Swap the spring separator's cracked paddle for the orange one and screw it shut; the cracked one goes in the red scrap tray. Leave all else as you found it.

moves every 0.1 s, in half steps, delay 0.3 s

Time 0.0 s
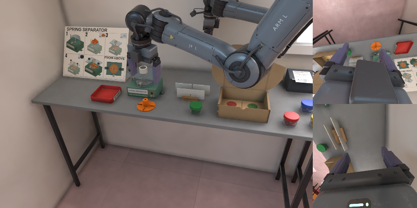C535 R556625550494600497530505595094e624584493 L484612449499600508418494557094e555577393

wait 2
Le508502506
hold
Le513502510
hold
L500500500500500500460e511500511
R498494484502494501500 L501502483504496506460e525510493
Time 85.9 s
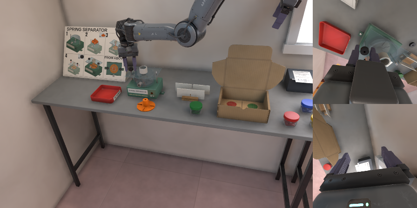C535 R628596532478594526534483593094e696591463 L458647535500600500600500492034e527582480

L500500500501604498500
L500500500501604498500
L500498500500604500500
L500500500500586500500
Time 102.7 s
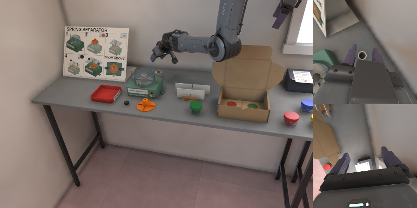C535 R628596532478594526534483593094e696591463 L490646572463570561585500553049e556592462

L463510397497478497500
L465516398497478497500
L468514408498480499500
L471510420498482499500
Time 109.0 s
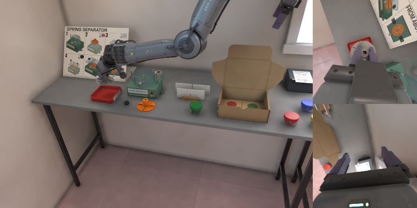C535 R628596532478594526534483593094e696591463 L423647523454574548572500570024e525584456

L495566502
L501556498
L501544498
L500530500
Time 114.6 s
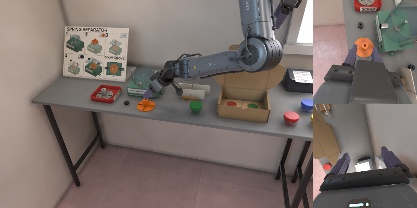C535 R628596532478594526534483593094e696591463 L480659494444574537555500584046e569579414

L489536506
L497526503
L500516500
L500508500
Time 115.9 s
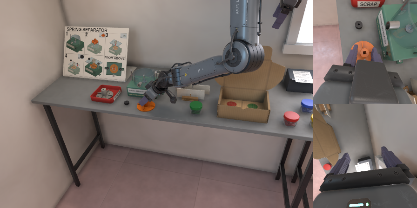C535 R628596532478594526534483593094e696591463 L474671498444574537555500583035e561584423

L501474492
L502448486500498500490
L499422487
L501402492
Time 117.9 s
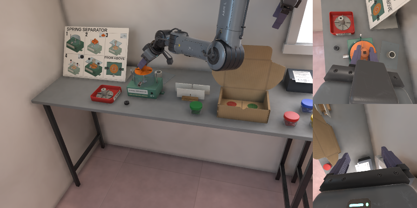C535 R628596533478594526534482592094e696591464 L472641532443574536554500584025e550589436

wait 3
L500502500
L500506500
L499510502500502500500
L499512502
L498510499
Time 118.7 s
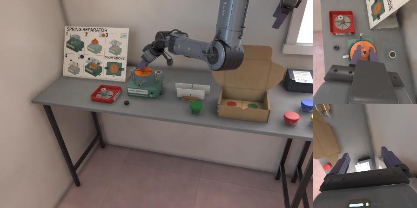C535 R628596532478594526534483593094e696591463 L472641532444574536554500584025e550588436

L498510499
L500510500
L500510500
L500512500
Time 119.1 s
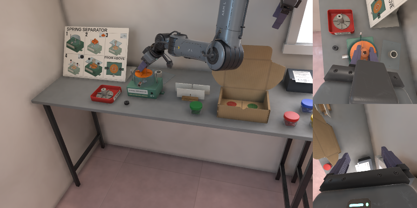C535 R628596532478594526534483592094e696591463 L472644532444574536555500584025e550589437

L500512500
L500510500
L500510500
L500510500
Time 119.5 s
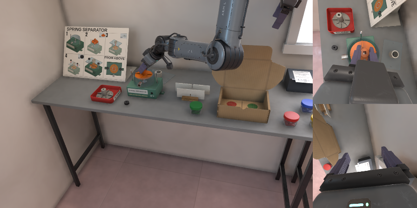C535 R628596532478594526534483592094e696591463 L472646532444574536555500584025e550589437

L500512500
L500512500
L500510500
L500510500
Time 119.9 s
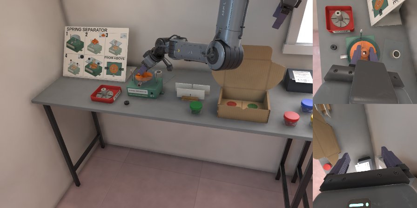C535 R628596532478594526534483593094e696591463 L472648532444574536555500584025e550589438

L500512500
L500512500
L500510500
L500510500
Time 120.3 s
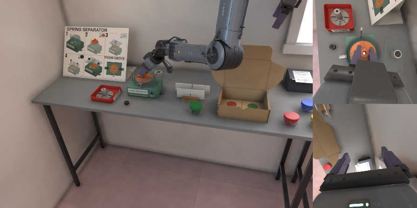C535 R628596532478594526534483592094e696591463 L472651532444574536555500584025e550589438

L500510500
L500510500
L500508500
hold
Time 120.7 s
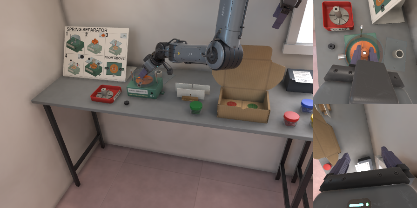C535 R628596532478594526534483592094e696591463 L472654532444574536555500584025e550589439

hold
L500502500500500500518
hold
hold
hold
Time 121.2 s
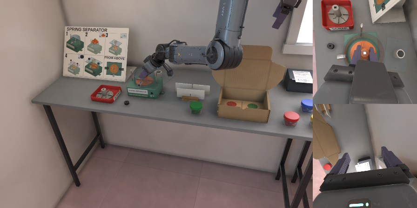C535 R628596532478594526534483592094e696591463 L472655532444574537555500584025e550589439

hold
hold
L500494500
L500476500
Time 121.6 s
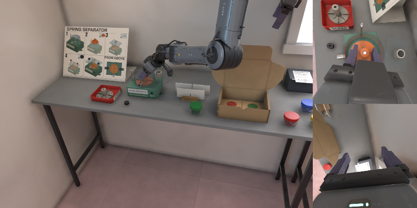C535 R628596532478594526534483593094e696591463 L472655532444574537555500584043e550589439

L500458500
L500440500
L504434506500502500500
L516440529502510501500
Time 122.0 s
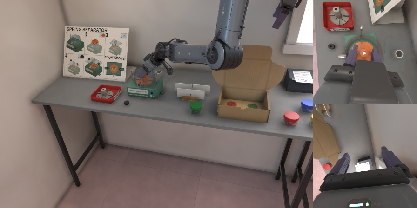C535 R628596532478594526534483593094e696591463 L472652532444574537555500584043e551589439

L531452555501520503500
L542472575501526503500
L550490587503530503500
L553500590504532502500
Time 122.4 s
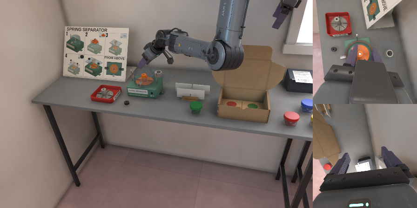C535 R628596532478594526534483593094e696591463 L475638536446574540559500581043e551589437

L554506588504532502500
L549522580503528503500
L542544566504524502500
L525566539502516501500
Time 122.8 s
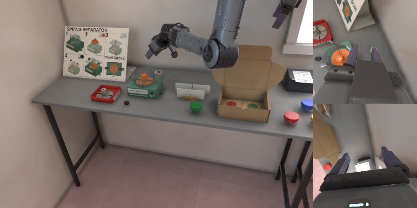C535 R628596532478594526534483592094e696591464 L485636555455572553576500565043e548590443

L509580515
L502574501
L501560498
L499540497
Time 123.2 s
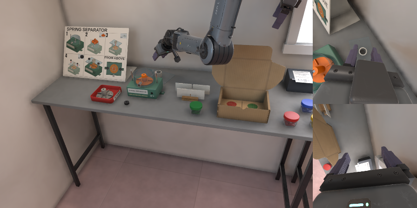C535 R628596533478594526534482592094e696591464 L493645567462570560585500553043e546591451

L499524497
L500512500
hold
hold
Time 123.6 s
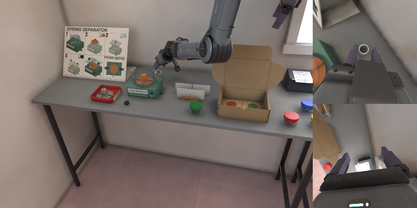C535 R628596533478594526534483592094e696591464 L493659567462570560585500553043e546591455

hold
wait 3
L494518508500500500513
L490536518
L489542521
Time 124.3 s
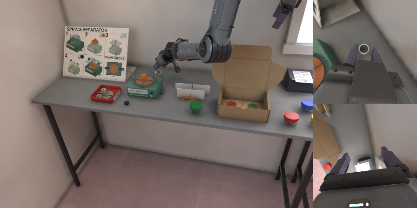C535 R628596532478594526534483593094e696591463 L493660567462570560585500553043e546591455

L490542518
L493534510
L498524506
L500512500
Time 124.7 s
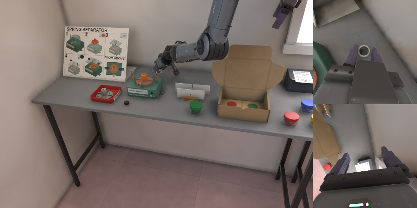C535 R628596533478594526534483592094e696591463 L491667570462570560585500553043e545590462

hold
L500500500
hold
hold
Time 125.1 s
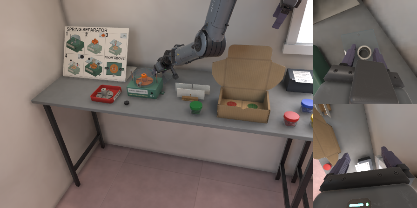C535 R628596533478594526534483592094e696591464 L490672572462570560585500553056e544590466

hold
L500500500500500500476
hold
hold
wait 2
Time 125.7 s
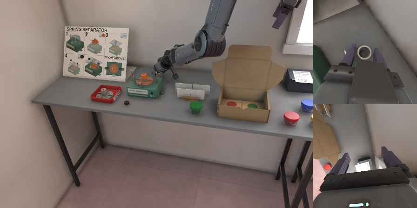C535 R628596532478594526534483593094e696591463 L490672572462570560585500553056e544590467

hold
L500496500
L500474500
L500446500500500500490
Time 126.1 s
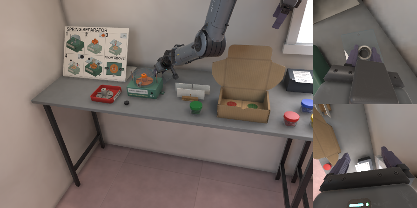C535 R628596532478594526534483593094e696591463 L490672572462570560585500553039e544590467

L498420499
L500402500
L499394502
L496394498
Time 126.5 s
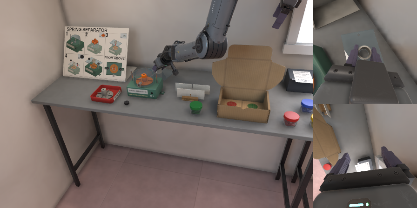C535 R628596532478594526534483593094e696591463 L490666572462570560585500553039e544590463

L490402483502496501500e494498467
L482418462500492500500e497498462
L469452435500484500500e505496452
L459482413502480501500
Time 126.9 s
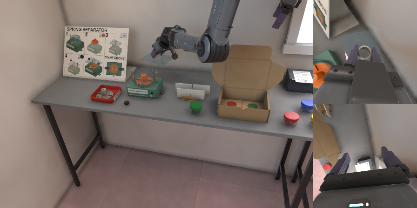C535 R628596533478594526534483593094e696591463 L490641571462570560585500553039e545590456

L456498400500478500500
L455502398500476500500
L456502405500476500500
L460504415500480500500
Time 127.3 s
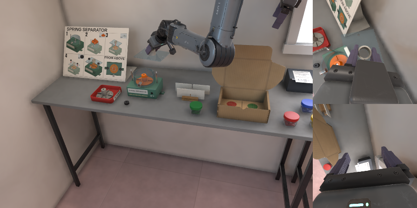C535 R628596533478594526534483593094e696590463 L483632555455570555577500563039e546589445

L471518440500486500500
L484532467500492500500
L495536487
L499528497
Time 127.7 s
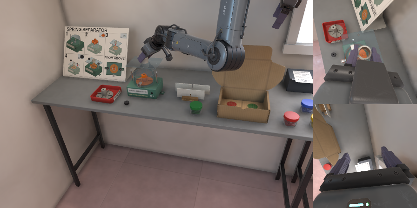C535 R628596532478594526534483593094e696590463 L474633535447570547566500575039e550587433

L500514500
hold
hold
hold
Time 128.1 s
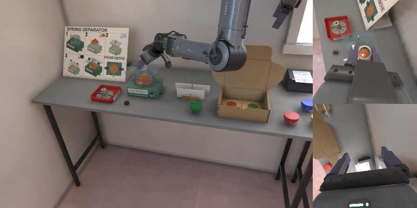C535 R628596532478594526534483593094e696590463 L472640532446571546564500576039e551587432

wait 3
L500502500
L500506500500498500500
L499508502
L499510502
L498510499
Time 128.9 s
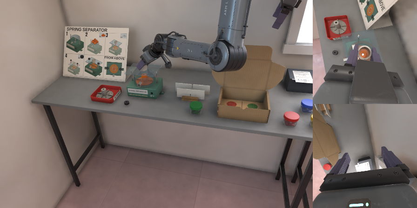C535 R628596532478594526534483593094e696590463 L472640532446571546564500577039e551587432

L501510498
L500510500
L500510500
L500508500
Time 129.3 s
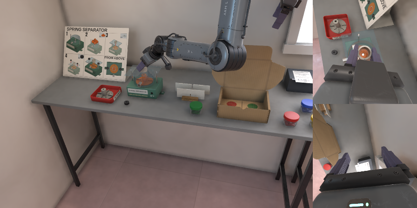C535 R628596532478594526534483593094e696590463 L472643532446571545564500577039e551588433

hold
hold
L500502500501500498511
hold
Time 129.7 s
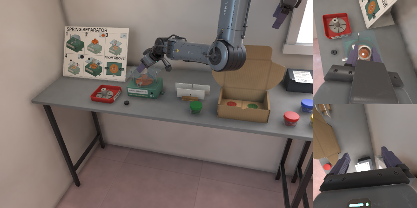C535 R628596532478594526534483592094e696590463 L472644532445570545564500577039e551588433

hold
hold
L500496500
L504478495
L513458495498502499500
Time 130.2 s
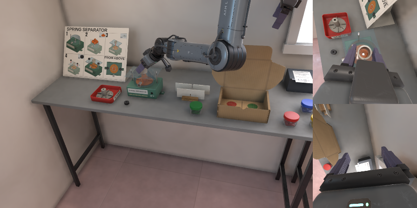C535 R628596532478594526534483593094e696590463 L472645532446571545564500577050e551588433

L539456499491508492500
L569464508483516484500
L588484514476524479500
L597500518473528476500
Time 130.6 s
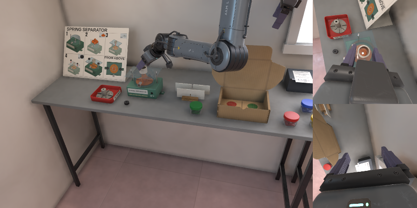C535 R628596532478594526534483593094e696590463 L475638531447572545565500576050e552587431

L601506519472530475500
L602508520469530476500
L599514518466530479500
L591524515465532481500
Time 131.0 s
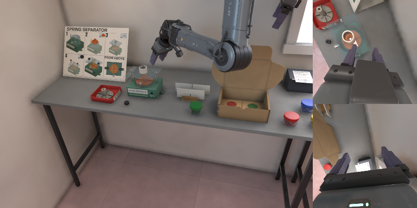C535 R628596532478594526534483592094e696590463 L494635534468586539578501563050e556588434

L576548511468532482500
L556572507471530486500
L530584502475524492500
L507586499481520494500
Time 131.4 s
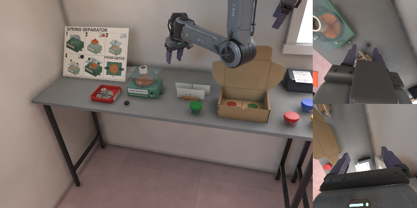C535 R628596532478594526534482592094e696590463 L513638538487596523589502546050e564591448

L502576496487516494500
L503560497491512496500
L502544496494508498500
L498526499496506498500
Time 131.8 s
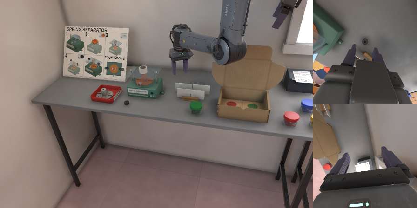C535 R628596532478594526534483592094e696590463 L520658538498600504597501526050e558592455

L500512500
L500504500
hold
hold
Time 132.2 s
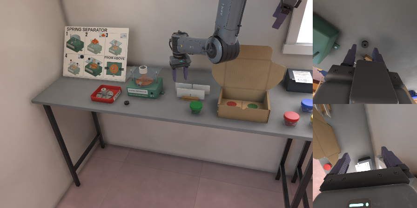C535 R628596532478594526534483592094e696590463 L520666538500600500598500520050e553592458

hold
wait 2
L502516501
L501532503
L499536502
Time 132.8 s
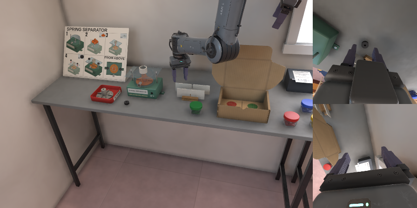C535 R628596532478594526534483593094e696590463 L520667538500600500598500520050e553592458

L500532500
L500524500
L500516500
L500508500
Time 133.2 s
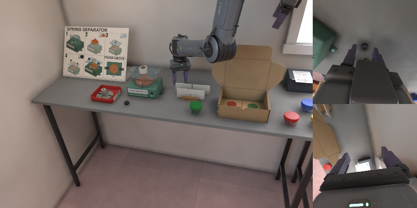C535 R628596532478594526534483592094e696590463 L521672538500600500598500520050e550591458

hold
hold
L500500500500500500464
hold
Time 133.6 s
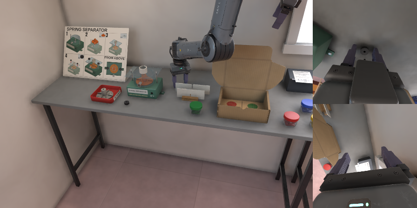C535 R628596532478594526534483592094e696590463 L521676538500600500598500520050e549591459

hold
hold
hold
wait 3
L500494500
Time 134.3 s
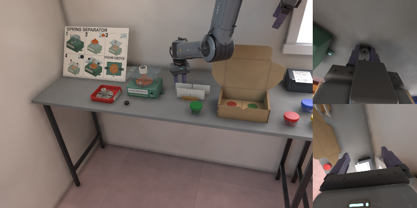C535 R628596532478594526534483593094e696590463 L520676538500600500598500520026e549591459

L500472500
L500446500500496500500
L502420501500484500500
L500402500500466500500
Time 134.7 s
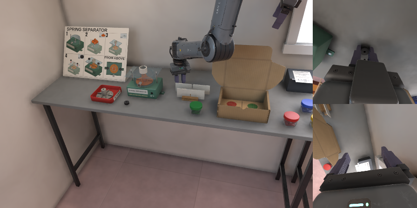C535 R628596532478594526534483593094e696590463 L520676538500600500598500520025e549591459

L496400498498446499500
L493406497498426499500
L485428494498410499500
L478454491500400500500
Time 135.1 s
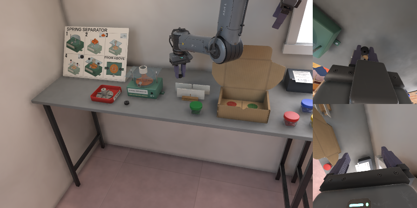C535 R628596532478594526534483593094e696590463 L520659538500600501594500533025e558592458

L472474490500398500500
L472484490500398500500
L470490489500398500500
L471496487500396500500
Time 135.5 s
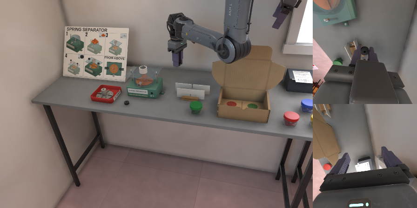C535 R628596533478594526534483593094e696590463 L517643537500600500555500584025e563592459

L469500487500398500500e483500499
L469500487499398502500e483500499
L468500488499398502500e480500500
L468500488500398500500e477500503
